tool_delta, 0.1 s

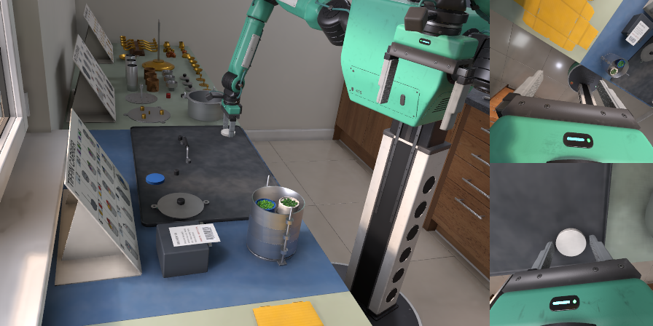R 6 724 1699, -1 100 1, -32 -1 95, 72. L 294 217 670, 0 100 0, -60 0 80, 110. Base. Camera 1504, 5 46 89, 99 -10 0

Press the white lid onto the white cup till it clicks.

R500500500 L500500500 B500500500
